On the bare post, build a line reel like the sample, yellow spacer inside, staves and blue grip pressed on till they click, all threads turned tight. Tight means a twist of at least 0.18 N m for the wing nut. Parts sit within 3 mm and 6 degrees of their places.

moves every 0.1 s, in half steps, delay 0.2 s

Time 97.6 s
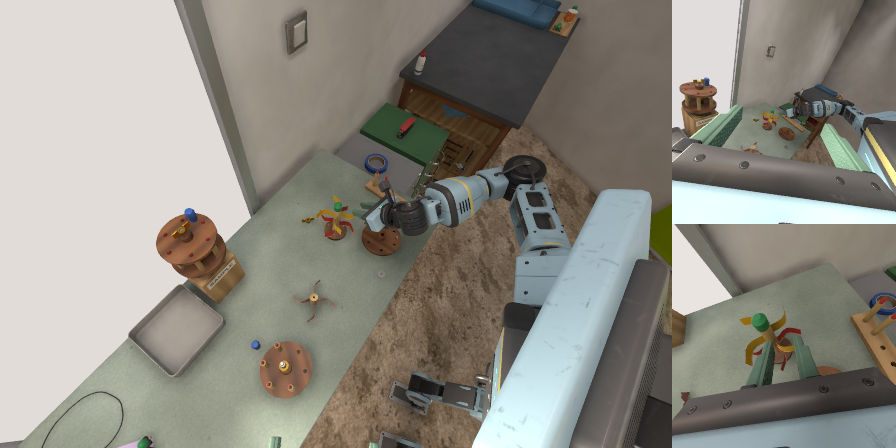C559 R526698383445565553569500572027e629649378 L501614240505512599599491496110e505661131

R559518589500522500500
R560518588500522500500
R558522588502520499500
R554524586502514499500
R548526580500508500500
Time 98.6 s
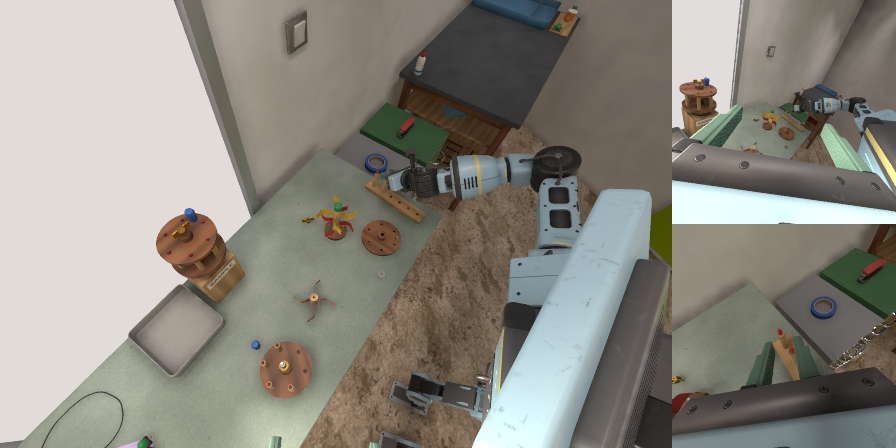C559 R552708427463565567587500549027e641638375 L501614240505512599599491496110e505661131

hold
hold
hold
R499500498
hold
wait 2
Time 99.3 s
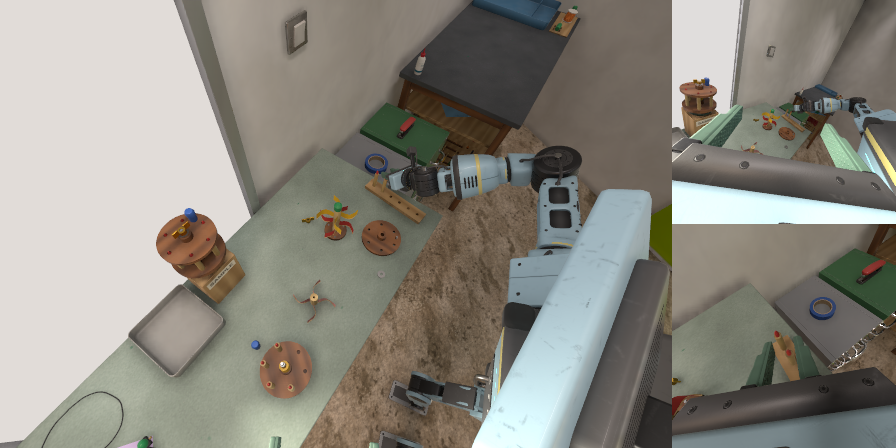C559 R553708427463565567587500549027e641638375 L500614240505512599599491496110e505661131

R498518504
R497536508501500502500
R497546508
R498544507
R500538506
R498528501
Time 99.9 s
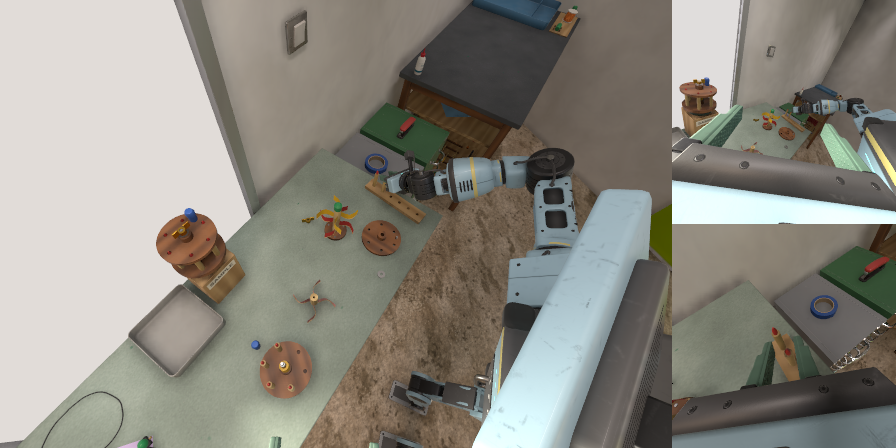C559 R552716428463564567587500549027e638642376 L500614241505512599599491496110e505661131

R500516500
hold
hold
R500500500500500500472
hold
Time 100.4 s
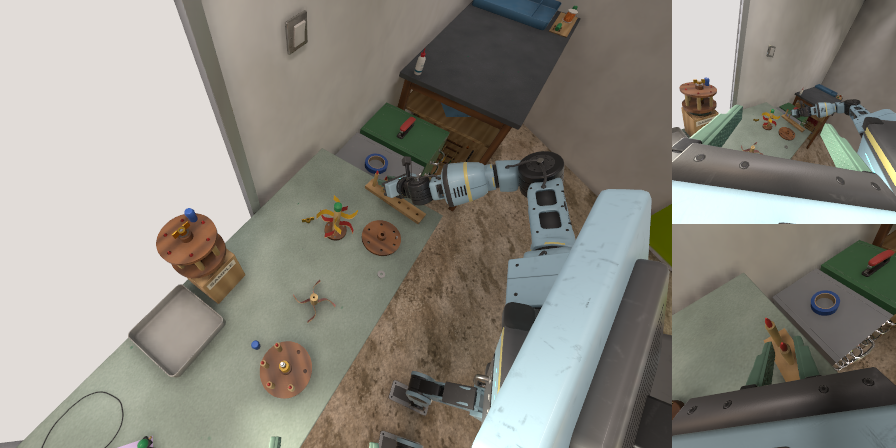C559 R552721429463564567587500549027e637644376 L500614240505512599599491496110e505661131

hold
hold
hold
hold
R499480496
R494460487
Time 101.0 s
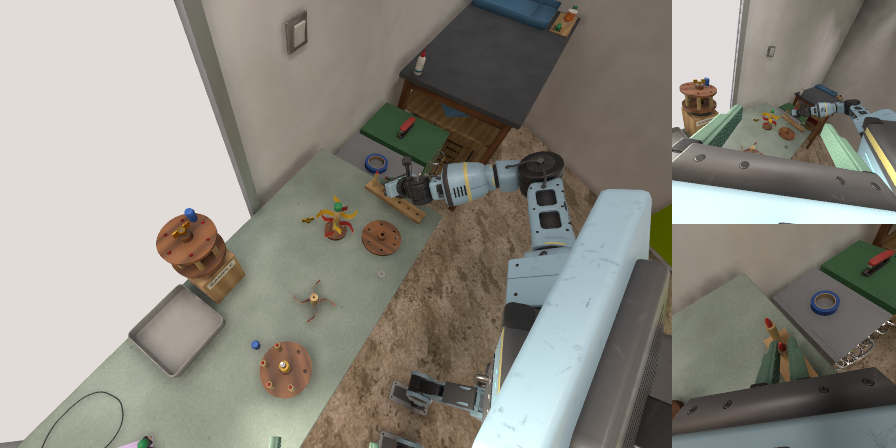C559 R552721429463564567587500549012e637644376 L500614240505512599599491496110e505661131

R481448463500498500500
R470450438500494500500
R462454422500488500500
R456458413500482500500
R454462410500478500500
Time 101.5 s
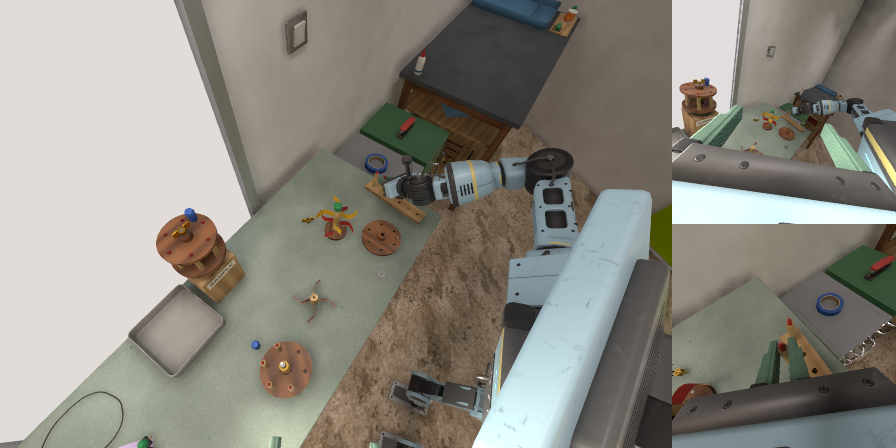C559 R547710419460564566586500551012e639641376 L501614240505512599599491496110e505661131

R453468409500478500500
R451474407500478500500
R451478404500476500500
R451480404500474500500
R451484404499476498500
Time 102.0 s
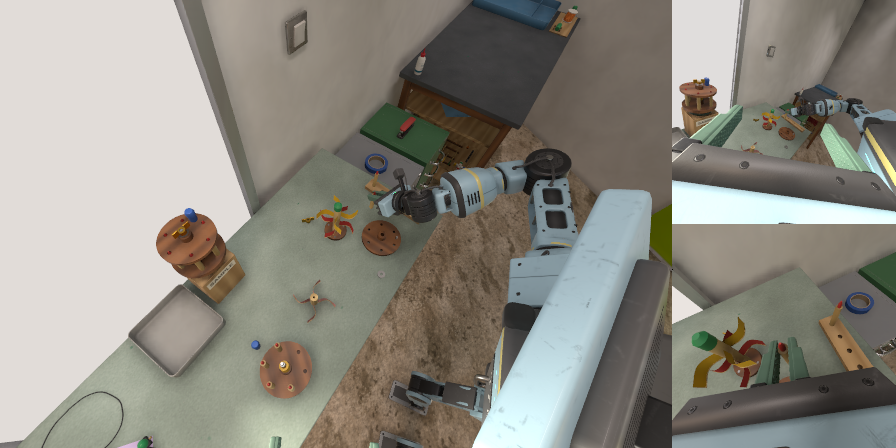C559 R534700391447564556572500569012e636643377 L500614240505512599599491496110e505661131

R450488403499476498500e457532508
R450490403500474500500
R449490401500474500500
R453496400499476498500
R453496403500476500500
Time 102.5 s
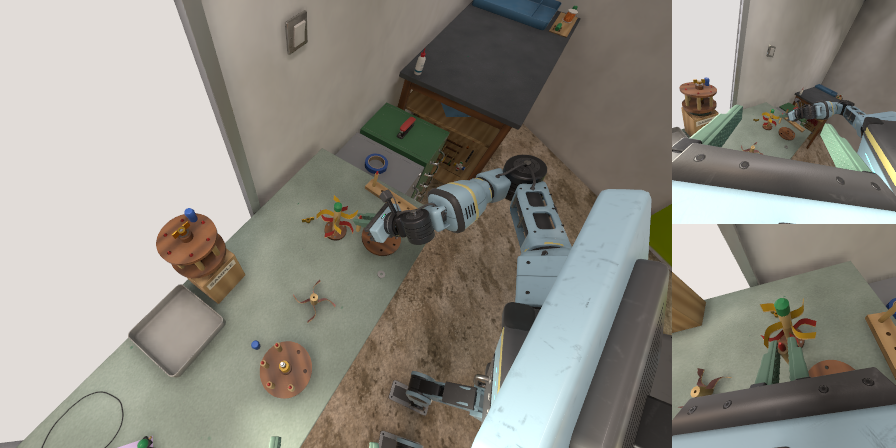C559 R521696365436564542554499584012e624652378 L501614240505512599599491496110e505661131

R452498402500474500500
R452500402500474500500
R452502402498474501500
R452504402498476501500
R452506402500476500500e419532477
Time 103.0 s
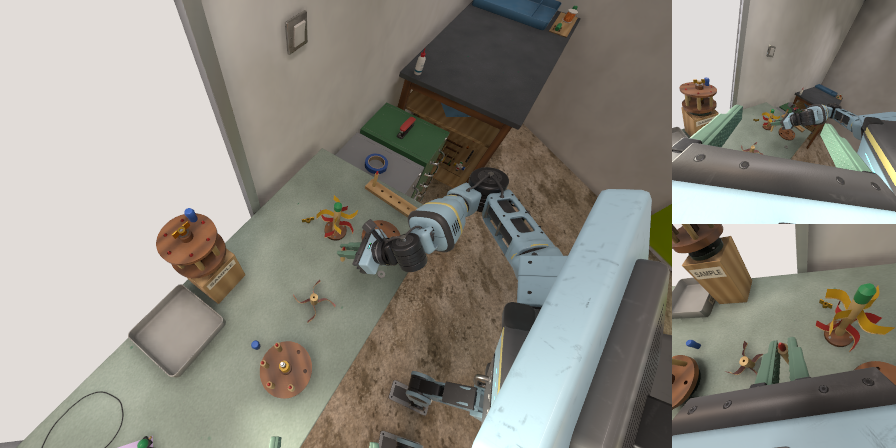C559 R510696340428564527535499594012e609661377 L500614240505512599599491496110e505661131

R453508400500474500500
R454510402500474500500
R454514402499476498500
R454516402500476500500
R456518403500478500500
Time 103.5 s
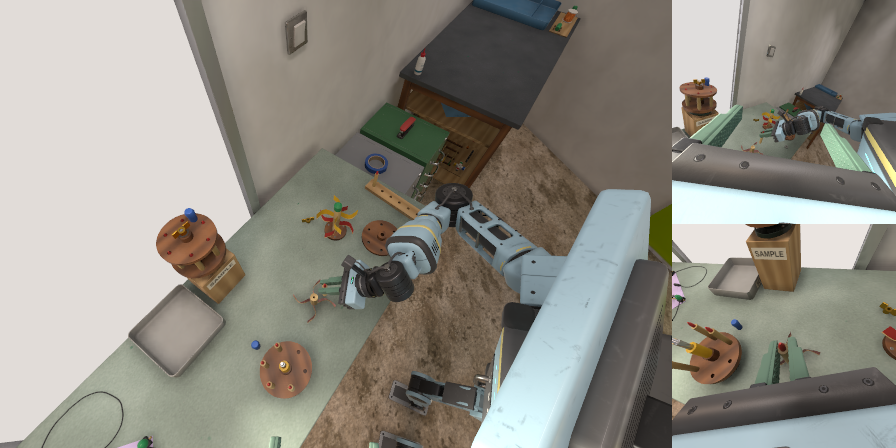C559 R496698311424564508510500599012e584672368 L501614240505512599599491496110e505661131

R457520405500480500500
R457526405500484500500
R459530411500488500500
R468532430
R479532455
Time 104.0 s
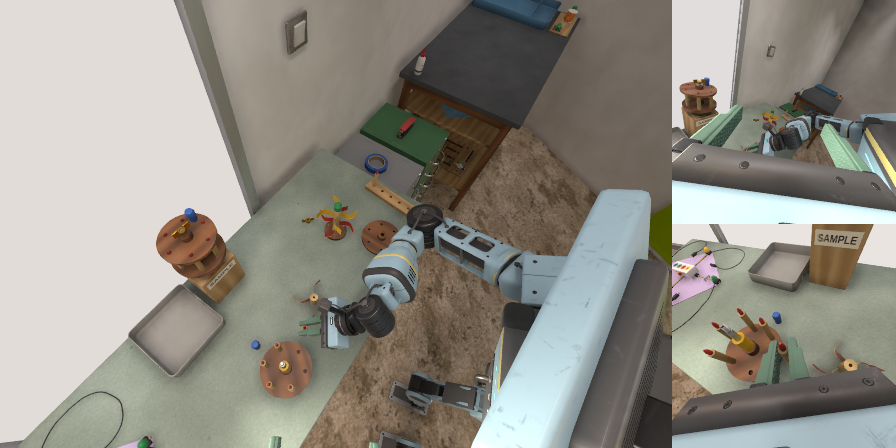C559 R485703287423564496495499600012e569678357 L501614241505512599599491496110e505661131

R490520479
R498506494
R500500500
hold
hold
hold
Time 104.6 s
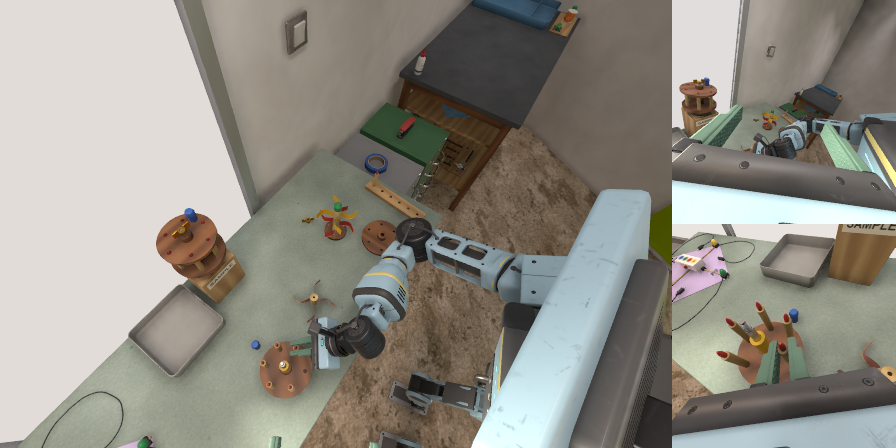C559 R481708278423564495493499600012e563682348 L500614240505512599599491496110e505661131

hold
R501500502
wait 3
R500512500
R503522500
R503526500
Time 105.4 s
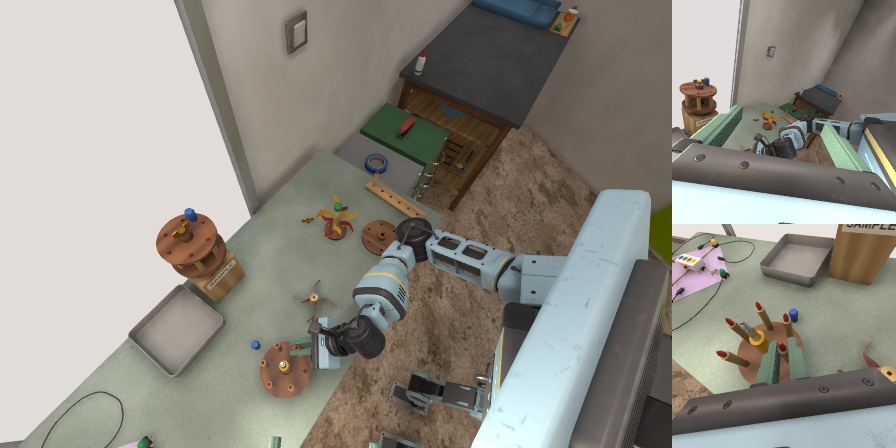C559 R482709279423564495493499600012e563683348 L501614240505512599599491496110e505661131

R500524500
R500524500
R500528500
R500530500
R500528500
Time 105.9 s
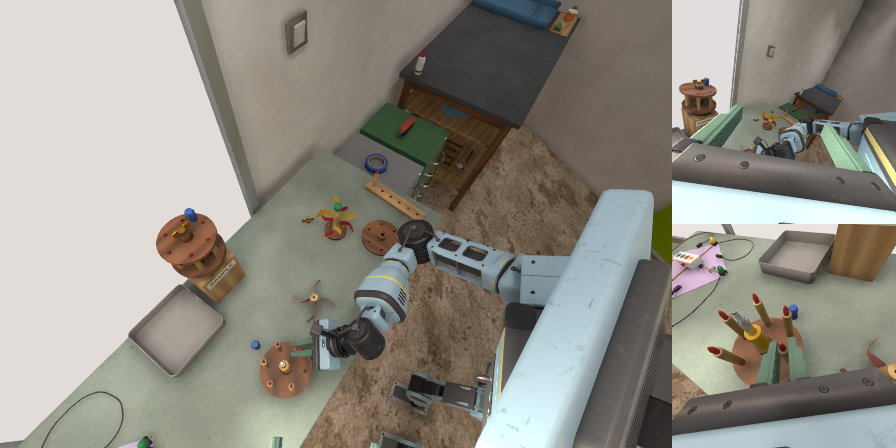C559 R482713279422563495493499600012e564685348 L501614240505512599599491496110e505661131

R499518498
R499506498
R499496498
R500488497
R502488499
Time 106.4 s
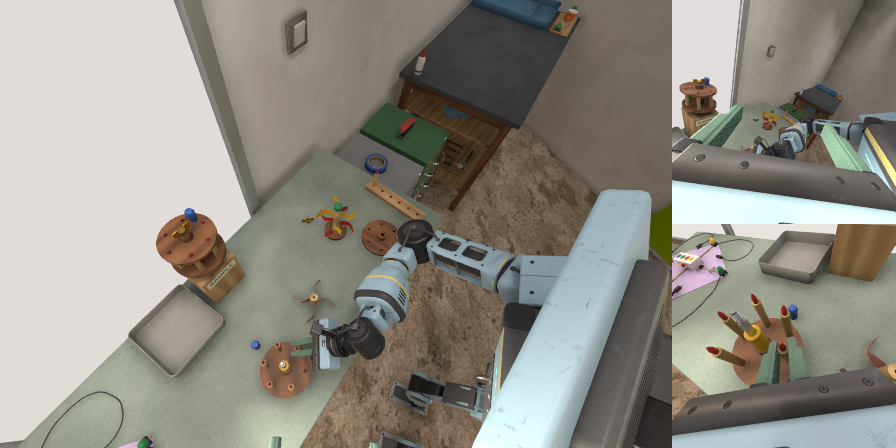C559 R482712279423564495494500600012e564684348 L500614240505512599599490496110e505662131

hold
R500496500
hold
hold
R500506500
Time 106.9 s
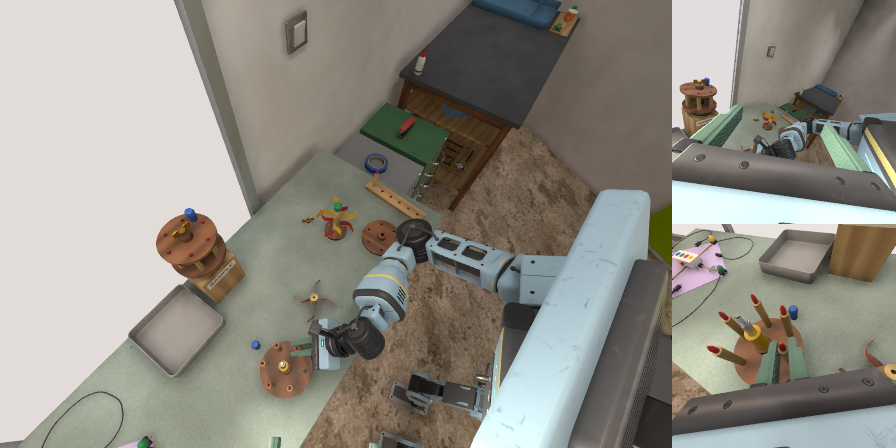C559 R482711279424564495493499600012e563683348 L501614240505512599599491496110e505661131

R500514500500500500511
R500512500
hold
hold
R502496499
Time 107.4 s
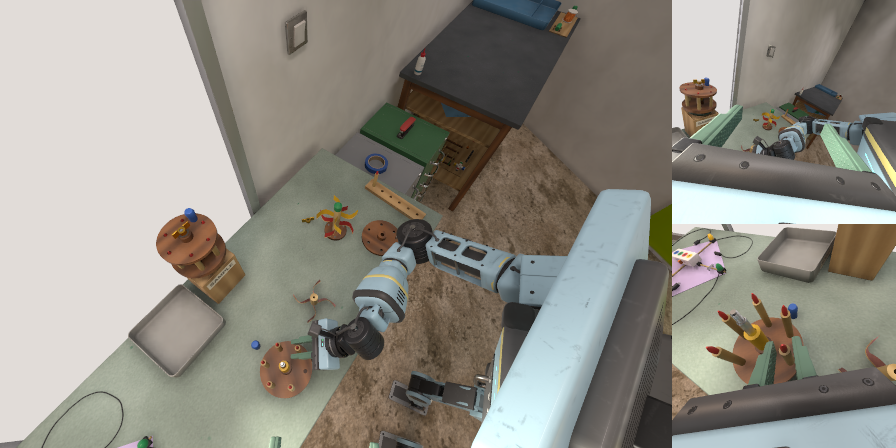C559 R482713279424564495493499600023e564684348 L501614240505512599599491496110e505661131

R506478500
R511456504
R517442520500504500500
R521440540500510500500
R529452567498518501500
R536468590500524500504
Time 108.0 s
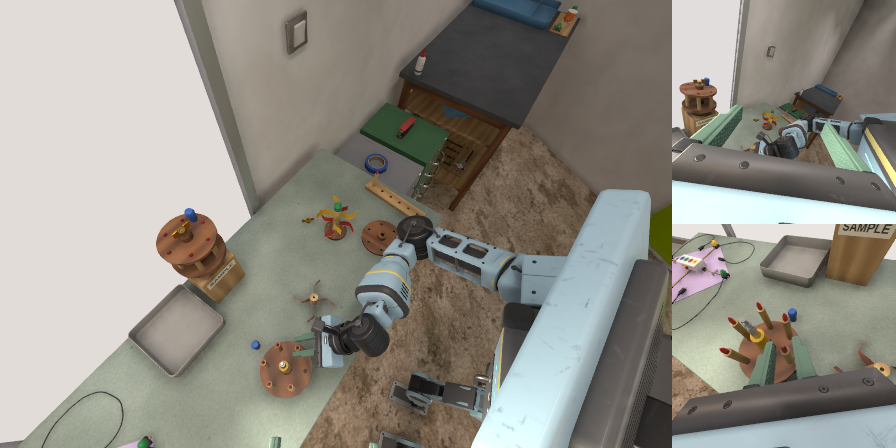C559 R484705280424564496494499600023e563681350 L500614240505512599599491496110e505661131

R540480601500526500500
R540486603500526500500
R540490603500524500500
R540492603500522500500
R541496602500522500500
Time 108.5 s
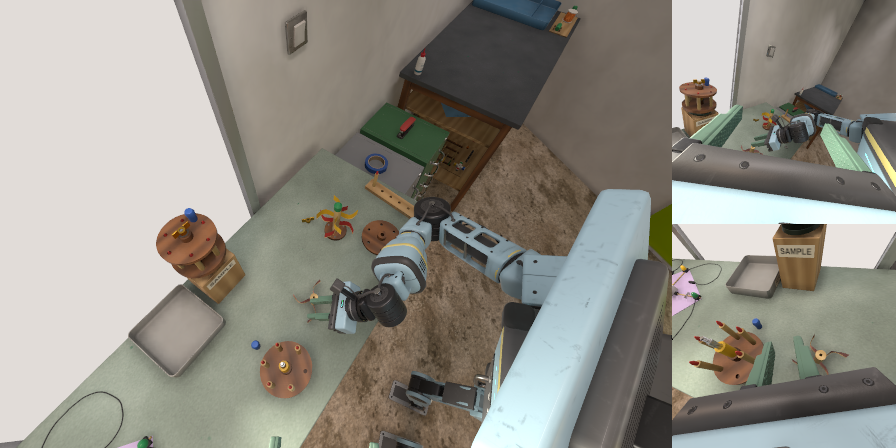C559 R494696307424564513517500599027e580674365 L501614240505512599599491496110e505661131

R541496602500522500500
R542496604500520500500
R542500604500520500500
R541500602500522500500
R543500601500522500500
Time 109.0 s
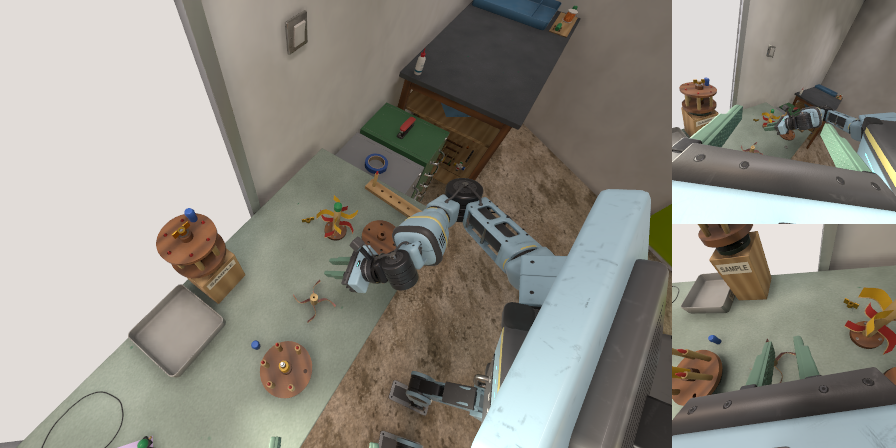C559 R505695335428564528536500593027e602665375 L500614240505512599599491496110e505661131

R541500602500520500500
R542504604502520499500
R541504602500520500500
R544504602500520500500
R544504602500522500500
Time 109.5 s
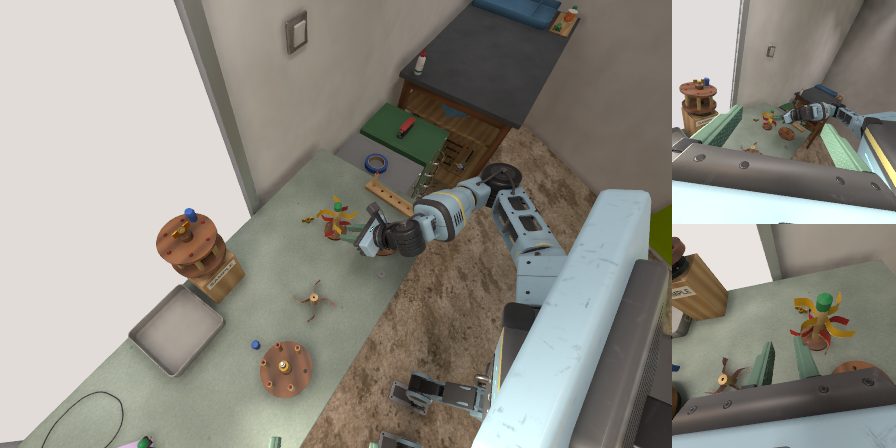C559 R515695360435564540552500586027e618657378 L501614240505512599599491496110e505661131

R544506602500522500500
R543508601500520500500
R543508601500520500500
R544510599500522500500
R544512599501522502500
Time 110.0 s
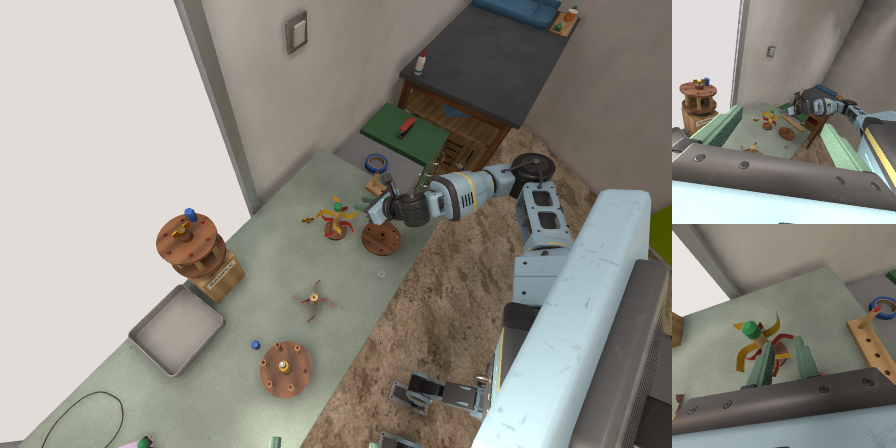C559 R528697391444565552569500573027e634645377 L500614240505512599599491496110e505661131

R544516599503522500500
R543518601502524499500
R541522596500524500500
R540528592500520500500
R533532575500514500500
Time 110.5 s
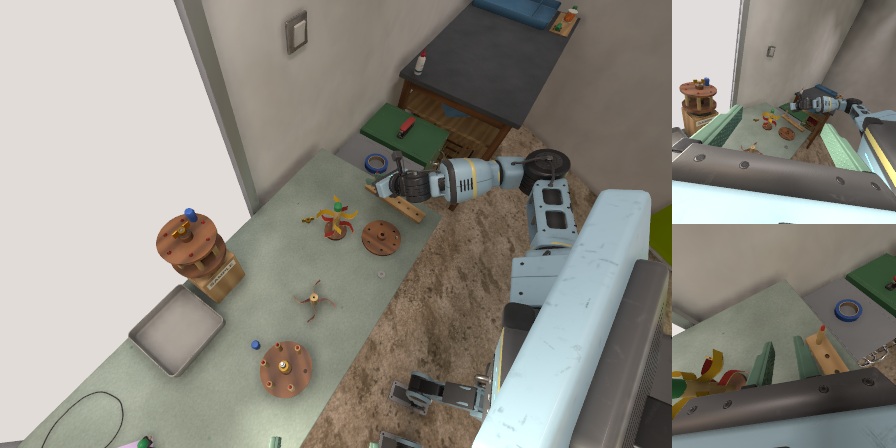C559 R539702418457564563583500556027e637642376 L501614240505512599599491496110e505661131

R523534551500508500500
R511522525
R504508507
R500500500
hold
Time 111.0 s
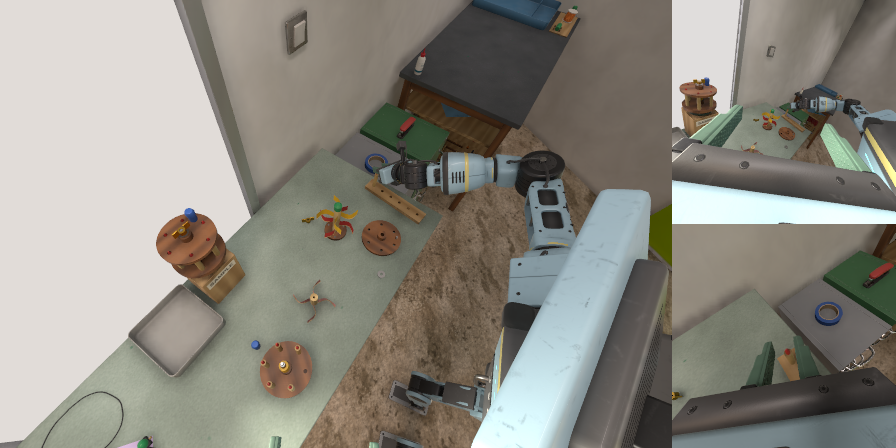C559 R545709433463564567587500549027e635644377 L500614241505512599599491496110e505661131

hold
hold
hold
R499500498
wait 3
R497516505
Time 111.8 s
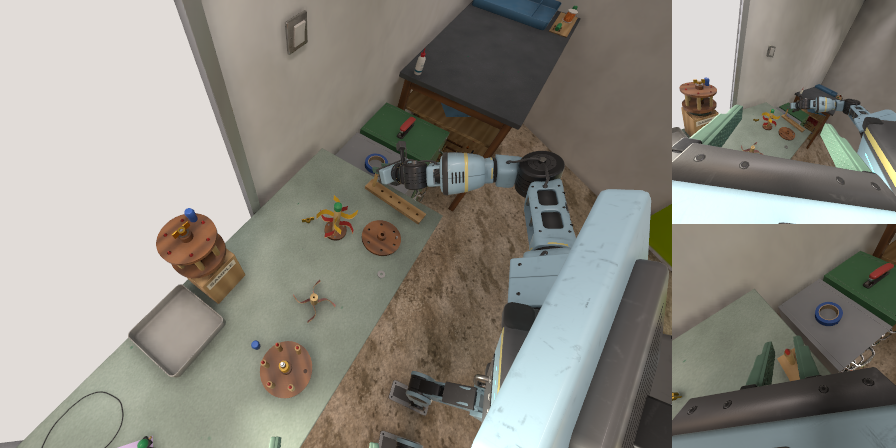C559 R545709433463564567587500549027e635644377 L500614240505512599599491496110e505661131

R494534508
R494544508
R495542507
R498536504
R500528500
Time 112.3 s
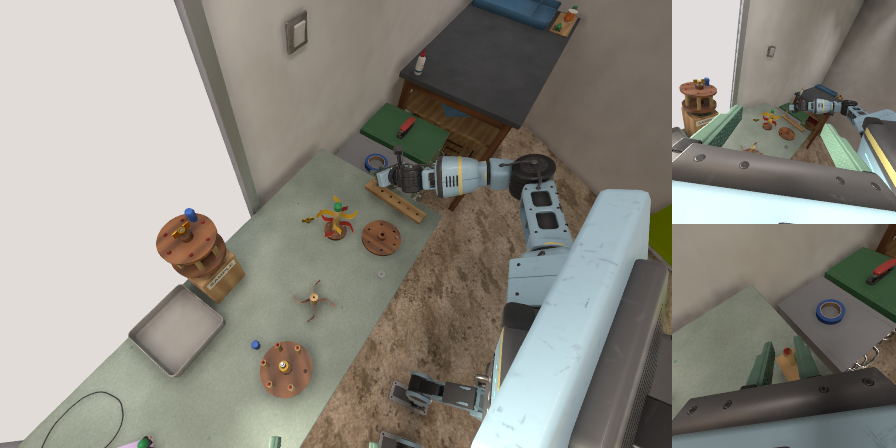C559 R544716434463564567587500549027e633648377 L500614241505512599599491496110e505661131

R502516499
hold
hold
R500500500500500500472
hold
hold
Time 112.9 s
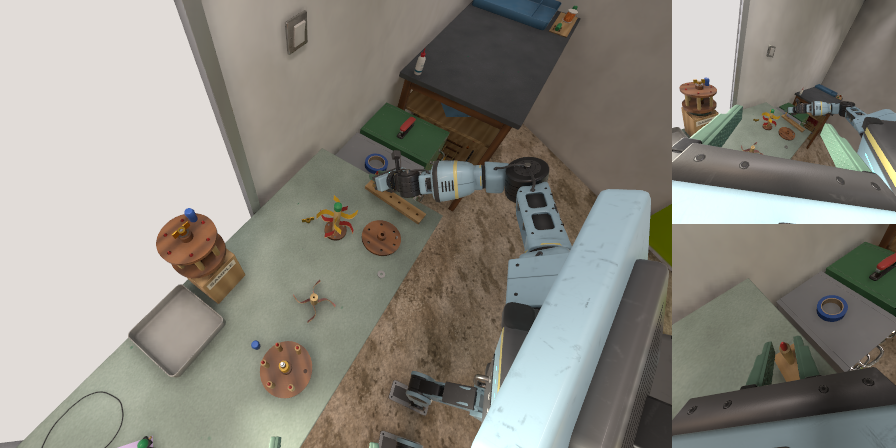C559 R544721434463564567587500548027e631651377 L501614240505512599599491496110e505661131

hold
hold
hold
R497478497
R496454490
R491434471500498500500
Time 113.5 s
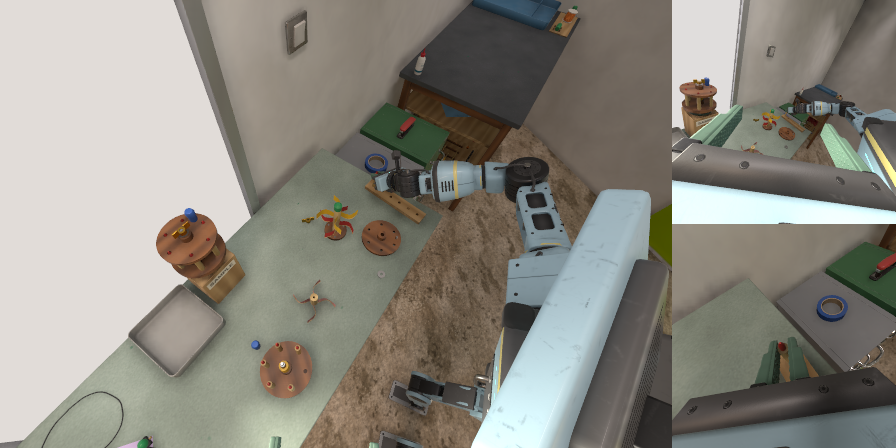C559 R544721434463565567587500548012e632650377 L500614240505512599599491496110e505661131

R482426449500496500500
R476424433500492500500
R471426424500488500500
R468434417500484500500
R466440413500480500500
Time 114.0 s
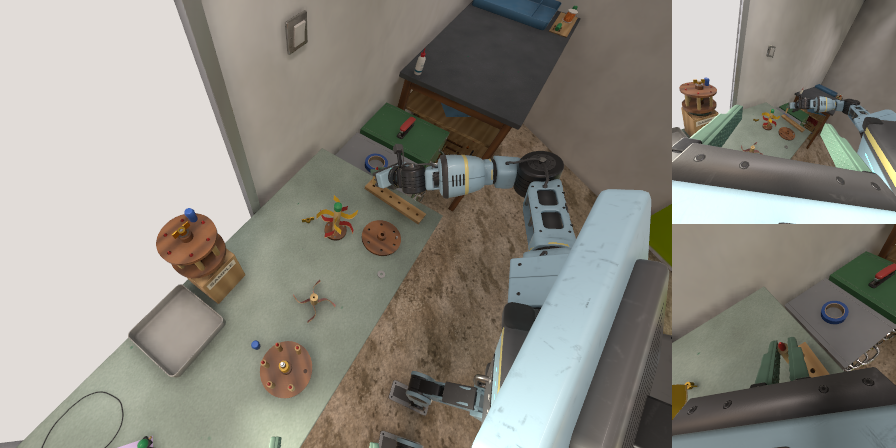C559 R540702422460564565585500552012e636643377 L500614240505512599599491496110e505661131

R465450408500478500500
R463458402499476498500
R460468399499476498500
R459474398500476500500
R459480395498474501500
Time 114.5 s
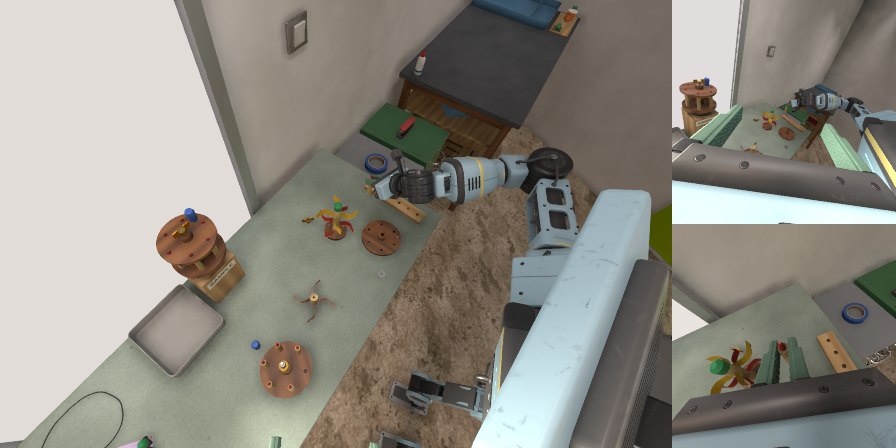C559 R531687397448564556573499568012e635642377 L501614240505512599599491496110e505661131

R461486394498474501500e464522507
R461492394500474500500e453524507
R459494392500474500500
R461502391499474498500
R461506394499474498500
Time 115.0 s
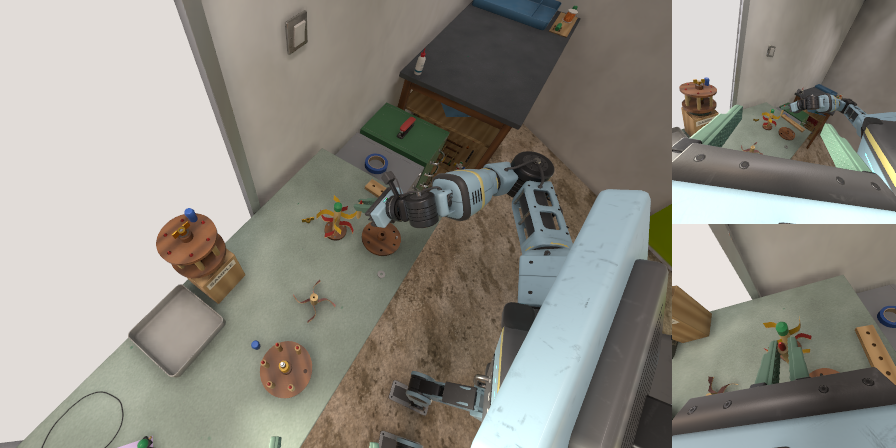C559 R521683371437564544557500582012e627647378 L501614240505512599599491496110e505661131

R461510394500474500500
R462514392500472500500
R462516392500472500500
R462518392500474500500
R462522392500474500500
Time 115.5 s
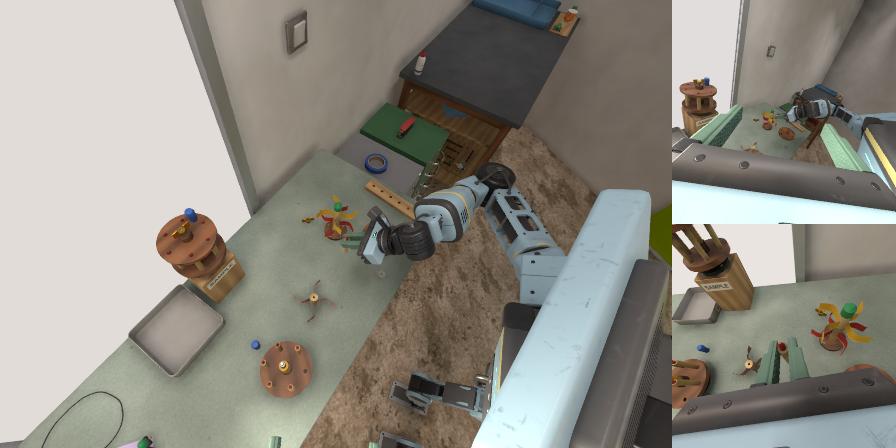C559 R510685339428564525532500595012e605661377 L501614240505512599599491496110e505661131

R462522392500474500500e421536470
R463526394500474500500
R465528395498474501500
R466532397497476500500
R466532397499476498500
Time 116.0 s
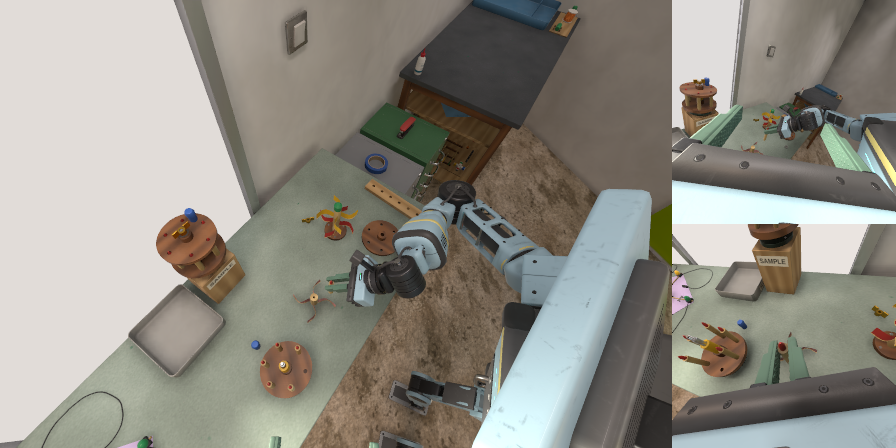C559 R501691310424564507509499600012e584672368 L500614240505512599599491496110e505661131

R466534397500476500500
R466534397500480500500
R469538400500484500500
R469540403500488500500
R474540424
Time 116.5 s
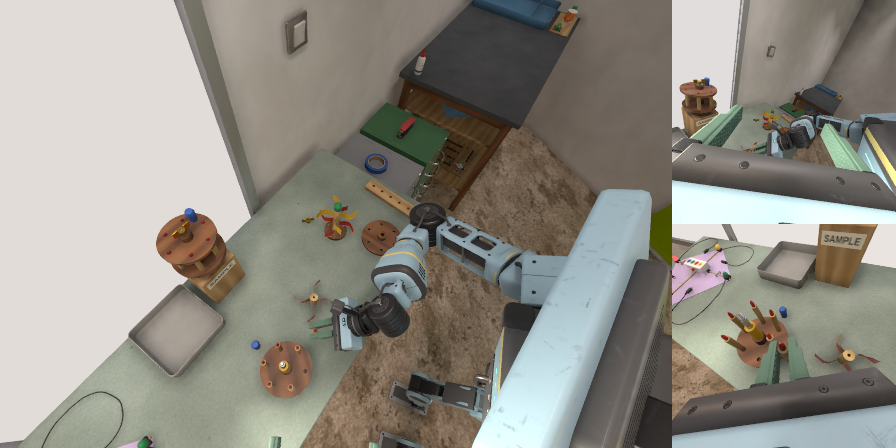C559 R492700281424564491488500599012e566681353 L500614241505512599599491496110e505661131

R482534449
R493522474
hold
hold
hold
